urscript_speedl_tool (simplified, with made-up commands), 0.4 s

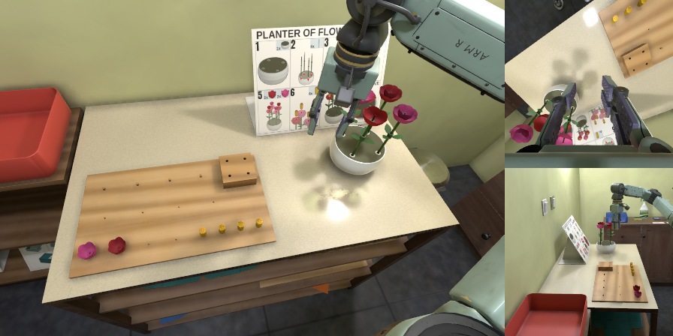R 174 381 390, 0 100 0, -95 0 31, 43. Base. Camera 629, 5 81 59, 100 -6 0

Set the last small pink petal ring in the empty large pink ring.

speedl(in_tool([0.149, 0.178, 0.051, 0.00, 0.00, 0.16]), a=5)
rq_move(163)
set_base([0.000, 0.000, 0.000])
